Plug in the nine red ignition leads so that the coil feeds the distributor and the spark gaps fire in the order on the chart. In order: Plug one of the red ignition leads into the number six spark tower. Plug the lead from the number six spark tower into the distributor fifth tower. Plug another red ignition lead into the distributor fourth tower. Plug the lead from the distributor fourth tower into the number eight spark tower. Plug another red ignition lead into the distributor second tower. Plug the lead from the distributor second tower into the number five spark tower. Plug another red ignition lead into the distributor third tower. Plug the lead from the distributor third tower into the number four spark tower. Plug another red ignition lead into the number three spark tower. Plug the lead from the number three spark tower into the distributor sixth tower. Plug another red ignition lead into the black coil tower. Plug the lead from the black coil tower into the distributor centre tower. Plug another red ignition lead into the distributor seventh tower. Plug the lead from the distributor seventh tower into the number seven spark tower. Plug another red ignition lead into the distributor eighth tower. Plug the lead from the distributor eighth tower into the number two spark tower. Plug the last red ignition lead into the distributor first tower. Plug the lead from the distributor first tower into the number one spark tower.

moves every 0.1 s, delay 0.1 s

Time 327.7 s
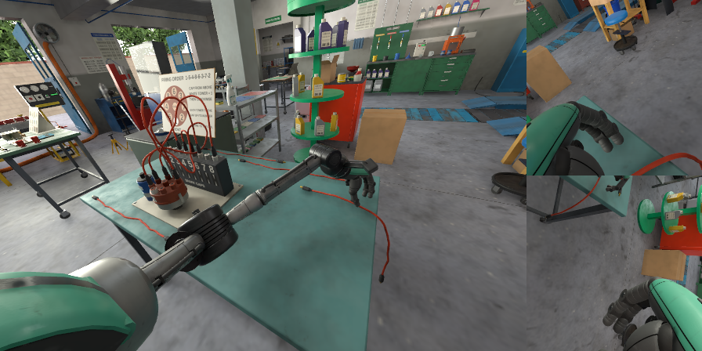C532 R626521258560580492474529592025t515527625i524566625m507566625r490541566l479539559e615528179 L567600357523596484420509441040t515481624i524426626m506426625r490459566l478461559e463573312 E530522

L501508499t500498500i500503500m500502500
L500504500t500495500i500506500m500505500
Lt500497500i500504500
Lt500496500i500506500m500505500
Lt500496500i500506500m500505500
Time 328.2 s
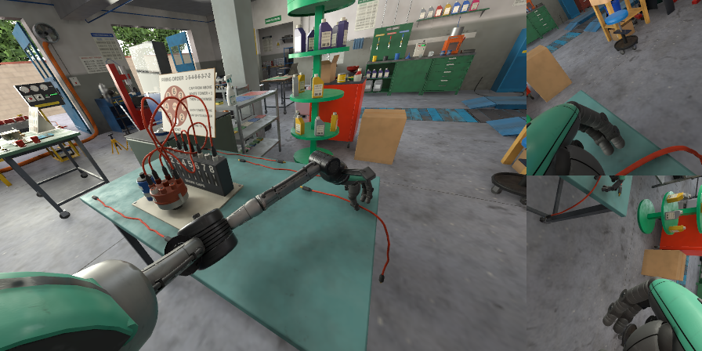C532 R626521258560580492474529592025t515527625i524566625m507566625r490541566l479539559e615528179 L567604357523596485420510441029t515475624i524432626m506431625r490459566l478461559e462575311 E530522

Lm500505500
Lt500497500i500506500m500505500
Lt500496500i500506500m500505500
Lt500496500i500506500m500505500
Lt500496500i500506500m500505500
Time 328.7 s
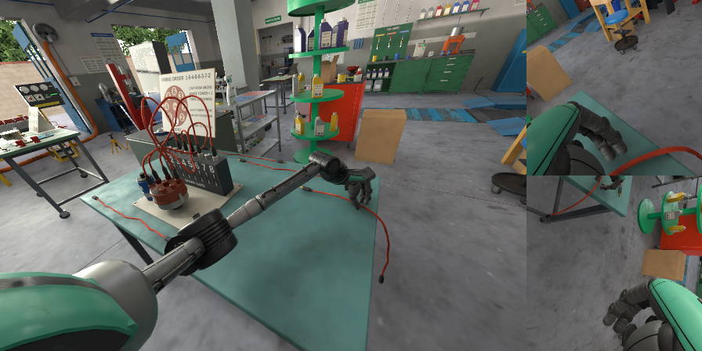C532 R626521258560580492474529592025t515527625i524566625m507566625r490541566l479539559e615528179 L567604357523596485420510441018t515471624i524439626m506437625r490459566l478461559e462575311 E530522

Lt500496500i500506500m500505500
Lt499496500i500506500m500505500
Lt499496500i500507499m500505500
Lt499495500i499507498m500505500
Lt499493500m500505500
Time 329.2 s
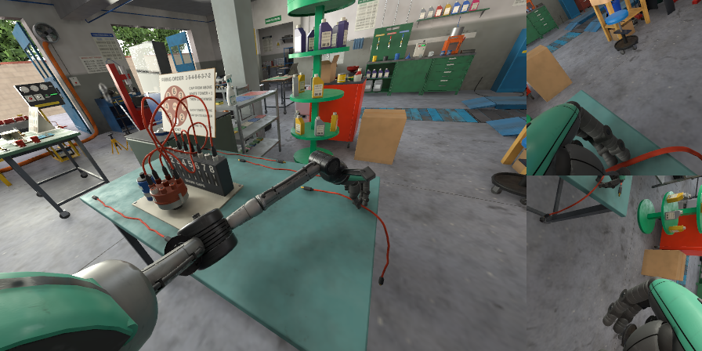C532 R626521258560580492474529592025t515527625i524566625m507566625r490541566l479539559e615528179 L567604357523596485420510441004t516467625i524448626m506446626r490459566l478461559e463574311 E530522

Lm500505500
Lt500491497m500503498
Lt501480493i497510496m499509495r500500498l501500498
Lt503471488i495514494m499513492r500500497
Lt503468487i495515494m499514493l501499497
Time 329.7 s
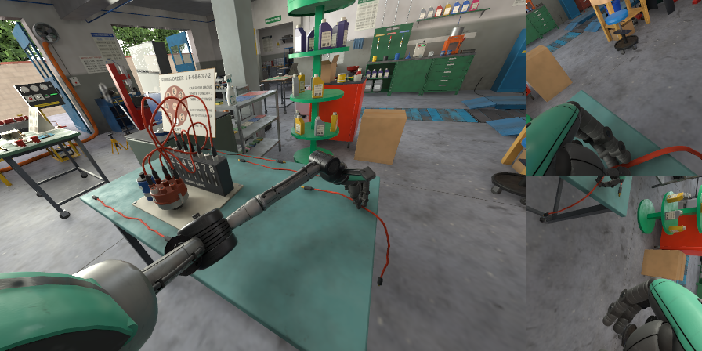C532 R626521258560580492474529592025t515527625i524566625m507566625r490541566l479539559e615528179 L567604357523596485420510441001t515466626i524450626m506449626r490459565l478461559e463574311 E530522

Lr500500497
Li497515493r500500497l501500498
Ll500500498
Lr500500497l500500498
Ll500500498
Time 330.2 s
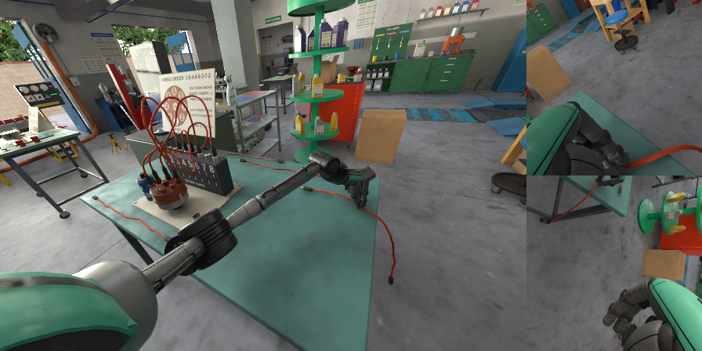C532 R626521258560580492474529592025t515527625i524566625m507566625r490541566l479539559e615528179 L567604357523596485420510441000t515466626i523453625m504453625r490459561l479460555e463574311 E530522

Li495512495r500499497l500499498
Lm501509494l500499498
Lr500499498l500499498
Lr500499498
Li497515493l500499499
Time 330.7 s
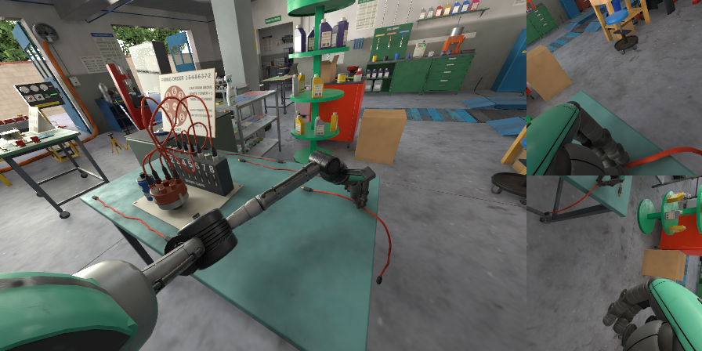C532 R626521258560580492474529592025t515527625i524566625m507566625r490541566l479539559e615528179 L567604357523596485420510441000t514464625i522451625m505454624r490459557l478459552e463574311 E530522

Lr500499499
hold
hold
hold
hold
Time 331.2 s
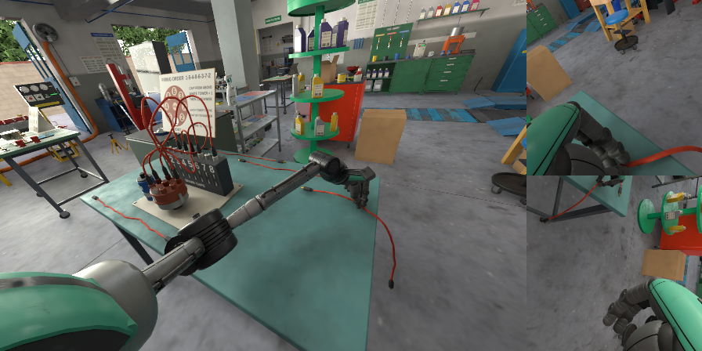C532 R626521258560580492474529592025t515527625i524566625m507566625r490541566l479539559e615528179 L567604357523596485420510441000t515464625i523450625m505454624r490458556l478458551e463574311 E530522

hold
Lt503472488i497513494m500508495
Lt502484494i499504498m501498498r500502502l501502502
Lt500499498i500491500m501487500r500502506l501502506
Lt499506499i499485501m502484501
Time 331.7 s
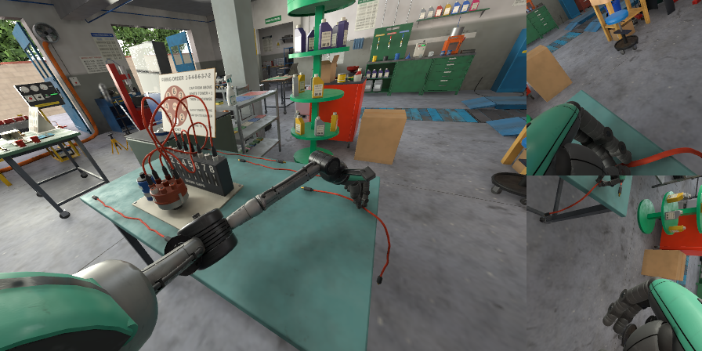C532 R626521258560580492474529592025t515527625i524566625m507566625r490541566l479539559e615528179 L567604357523596485420510441000t516465625i526451625m504452624r490458556l478459551e463574311 E530522

Lt499508499i500486499m501484501l500501504
Li499490499m501490501r500500502
Lt500503500i499497499m500497500r500500502l500500502
Li499500500m500501500
Lr500500502
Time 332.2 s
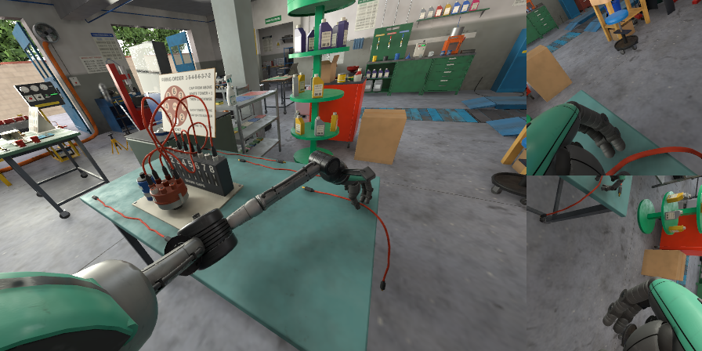C532 R626521258560580492474529592025t515527625i524566625m507566625r490541566l479539559e615528179 L567604357523596485420510441022t515471624i524434625m507434625r490460563l478461557e463574311 E530522

Lr500500502l500500501
Lr500500502
hold
hold
hold
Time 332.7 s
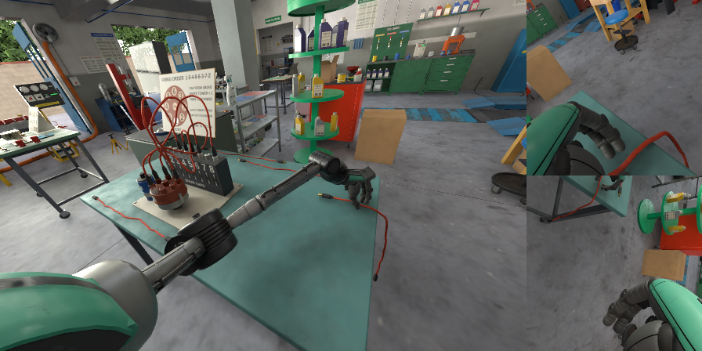C532 R626521258560580492474529592025t515527625i524566625m507566625r490541566l479539559e615528179 L567604357523596485420510441021t515471624i523435625m507435625r490460566l478461559e463574311 E530522

hold
L500501500
L500503500
L500505499
L500506499
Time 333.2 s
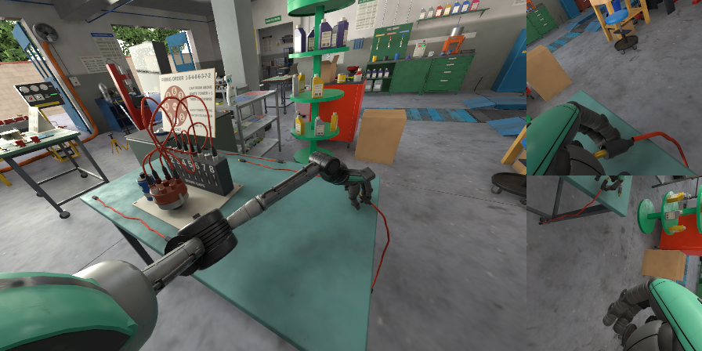C532 R626521258560580492474529592025t515527625i524566625m507566625r490541566l479539559e615528179 L567604357523596485420510441021t515471624i523435625m507435625r490460566l478461559e463575311 E530522

L500500500
hold
hold
hold
hold
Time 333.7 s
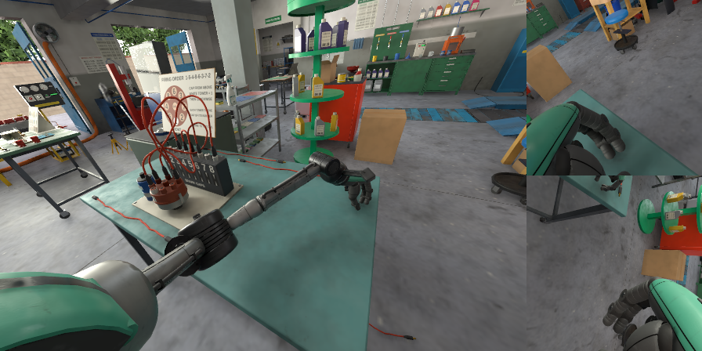C532 R626521258560580492474529592025t515527625i524566625m507566625r490541566l479539559e615528179 L567605357523596485420510441020t515471624i523435625m507435625r490460566l478461559e463575311 E530522

hold
hold
Lt500500501
Lt500496500i500503500m500504500
hold
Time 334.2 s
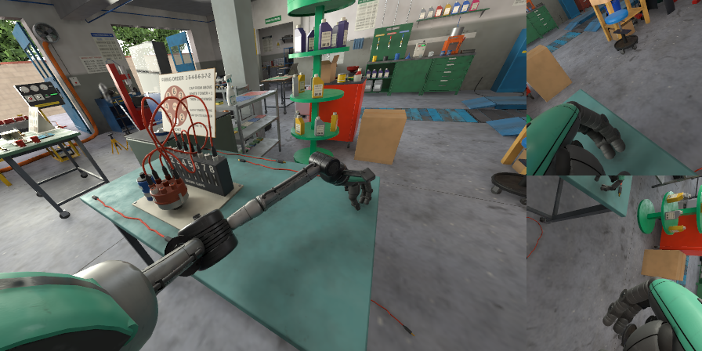C532 R626521258560580492474529592025t515527625i524566625m507566625r490541566l479539559e615528179 L567605357523596485420510441020t515471624i523435625m507435625r490460566l478461559e463575311 E530522

Lt500494500m500504501
Li500503500m500504500
Lt500496500i500503500m500505500
Lt500495500i500503501m500505500
Lt500495500i500503500m500505500
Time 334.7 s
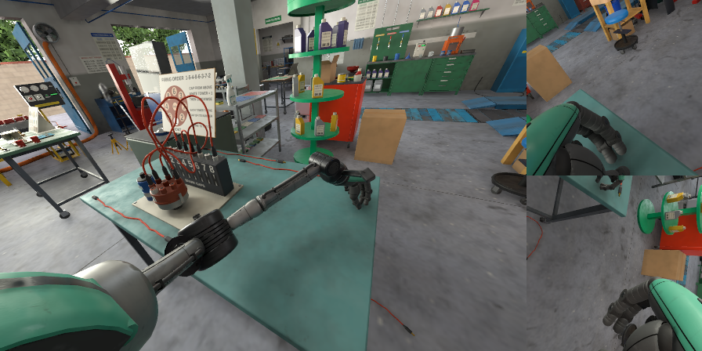C532 R626521258560580492474529592025t515527625i524566625m507566625r490541566l479539559e615528179 L567605357523596485420510441009t515464625i523440625m507442625r490460566l478461559e463575311 E530522

Lt499495500i500504500m500505500
L500500499t499495500i500505500m500505500
L500501499i500504500
Li500505500
Lt501495498i500502499m499503499l501500500
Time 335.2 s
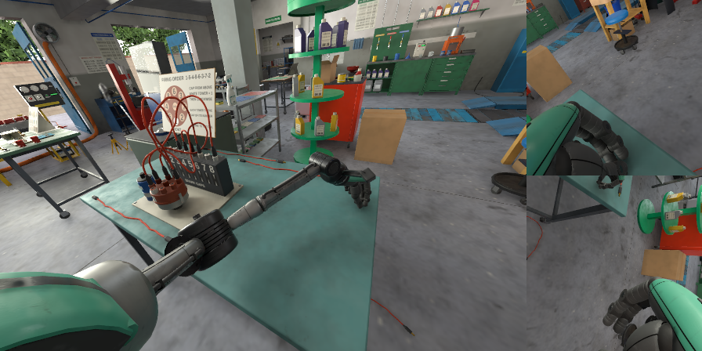C532 R626521258560580492474529592025t515527625i524566625m507566625r490541566l479539559e615528179 L568605357523596485420510441000t515458625i523445626m507448626r490460566l478461559e463575311 E530522

Lt502485494i499506497m499508496r500500498l501500498
Lt503476489i498510495m499512493r500500497
Lt502482493i498507497m499509495l501500497
L500493500t500492497i499503499m499504498r500500497
L500480500t499498499i499500500m497501500r500500497l501500498
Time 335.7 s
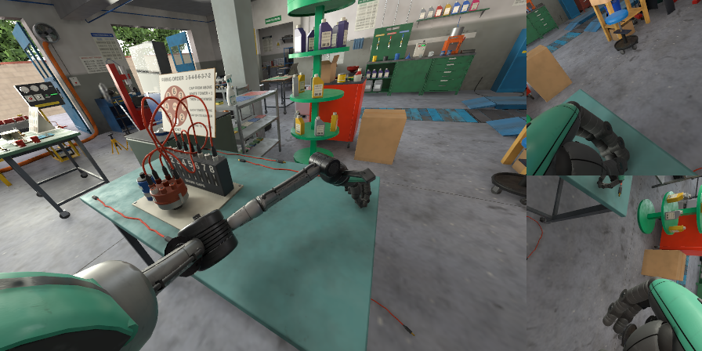C532 R626521258560580492474529592025t515527625i524566625m507566625r490541566l479539559e615528179 L567605357523596485420510441000t517455624i524448625m508450625r490460563l479461557e463575311 E530522

L499465497t500499499m499500500
L495454491t500503499i500497500m499496500r500500501l500500501
L491447485t500506500i501497501m500494501r499499504l499500503
L488443479t500513501i501491501m500488501r499500504
L486441474t499508501i500496501m500494501
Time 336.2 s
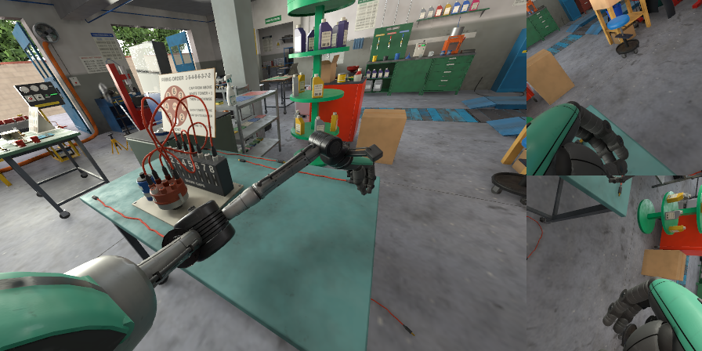C532 R626521258560580492474529592025t515527625i524566625m507566625r490541566l479539559e615528179 L566589354523596485420510441000t516457623i523446625m506448625r491460562l479461556e461570314 E530522

L483443470t500509501i500492500m500492500r500500502l500500502e490483509
L482449468t499506500i500494499m501494499
L482457469
L486468476t500503500
L493484487m500499500
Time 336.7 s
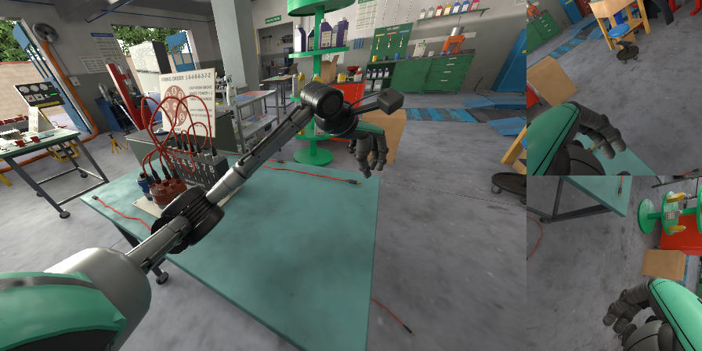C532 R626521258560580492474529592025t515527625i524566625m507566625r490541566l479539559e615528179 L557559338523596486420511441022t515471625i524435625m506434625r490460566l478461560e456563317 E530522

hold
hold
hold
Rt502501500i500503500m500501500 L500499500
Rt520506499i503524501m500513504r500499505l500500501
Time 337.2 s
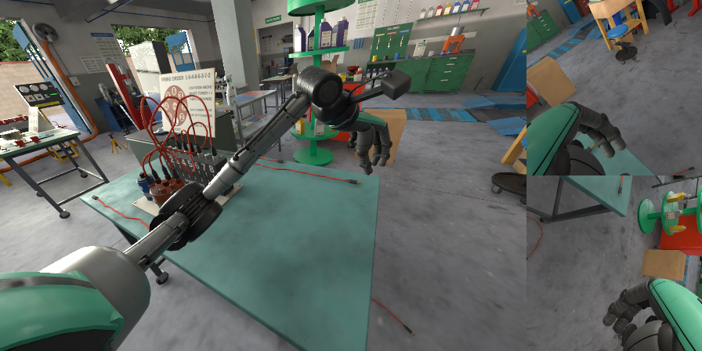C532 R626521258560580492474529592025t515527625i524566625m507566625r490541566l479539559e615528179 L555555335523596485420510441024t515473625i524434625m506434625r490460566l478461560e456562318 E530522

Rt542527489i507553491m500537505r498506532l500500514
Rt549545474i509568473m500565492r493545554l491520540
Rt531553465i507550473m499572473r487597530l477562538
Rt514537471i503525480m499552470r485596499l473578512
Rt504516485i501511487r496560477l479564482
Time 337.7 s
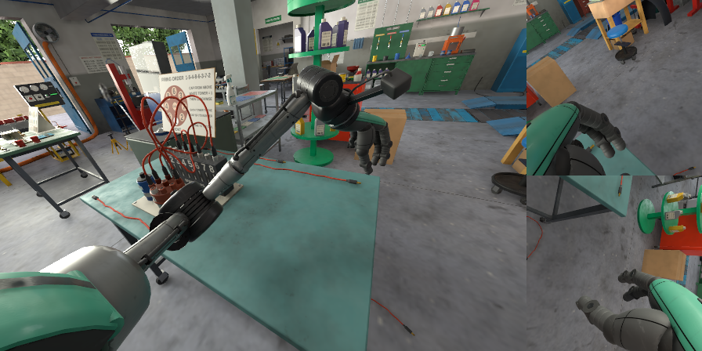C532 R626521258560580492474529592051t569567603i533635606m507631621r481583621l471559600e615528179 L555555335523596485420510441024t515473625i524434625m506434625r490460566l478461560e456561318 E530522

Rt498507495m499508490r500520483
Rt497503500r502509491l498510489
Rt498503499
Ri501502497m500502497r500499501l501499502
Ri500497503m500497503r501492509l501495506
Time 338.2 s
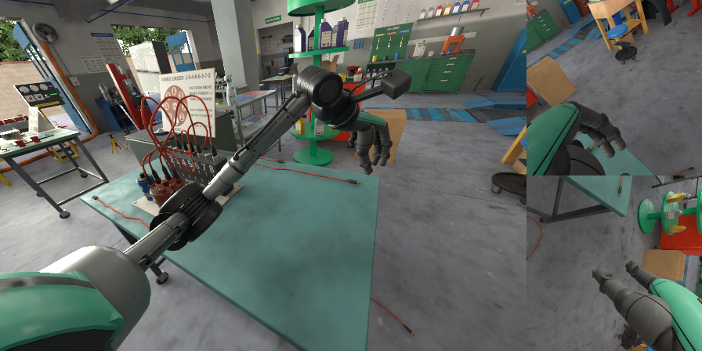C532 R626521258560580492474529592047t569587588i534643597m505654602r477647594l451623582e615528179 L555555335523596485420510441024t515473625i524434625m506434625r490460566l478461560e456561318 E530522

Ri499492508m500491509r501489512l502491510
Ri500503496m500504495r500498503l500499501
Ri500503497m500503497r501496504l501497503
Rt499501499i500500499m500499500r501493506l502495505
Ri499495505m500492507r501490508l502493507
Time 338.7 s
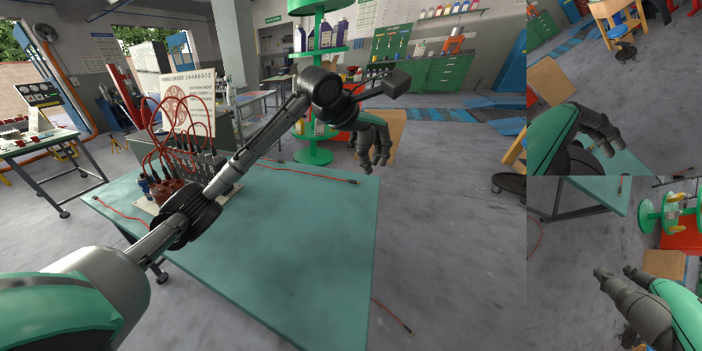C532 R626521258560580492474529592043t569588587i533640601m505652605r478640603l452618588e615528179 L555555335523596485420510441024t515473625i524434625m506434625r490460566l478461560e456561318 E530522

Rr501491507l502494506
Rt497502499i499493506m500491507r501492506l501495504
Rt501499500i500499500m500501500r499506495l499503497
Rm500502498
hold
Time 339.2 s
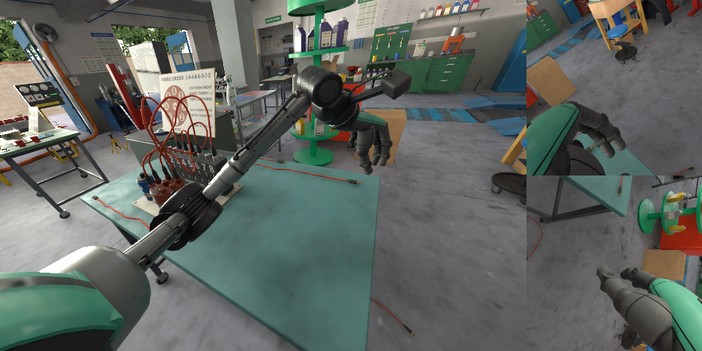C532 R626521258560580492474529592032t566590586i532633608m505641614r480627613l455609597e615528179 L555555335523596485420510441024t515473625i524434625m506434625r490460566l478461560e456561318 E530522

hold
hold
Rt500501500i500501500
Rt498505496i498503498m500502499r501501499
Rt497508492i496506495m499505496r502503497l501502498
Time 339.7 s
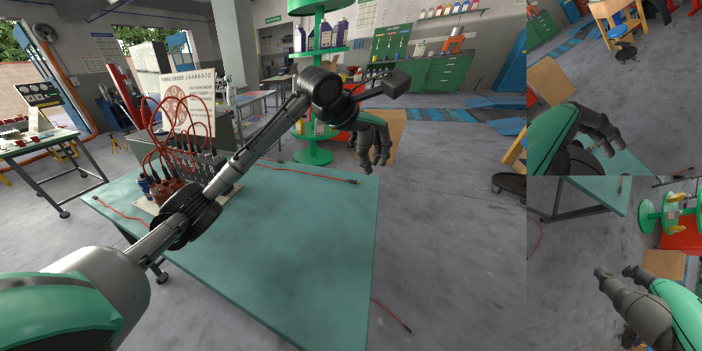C532 R626521258560580492474529592037t569588586i532635605m505644611r478636606l453614592e615528179 L555555335523596485420510441024t515473625i524434625m506434625r490460566l478461560e456561318 E530522

Rt491512491i495506494m499507493r503506494l504505496
Rt491510493i496505494m499506493r503507493l505507494
Rr502506494l506506495
Rt493504499r501503497
Rt496502499m500501499l502502498
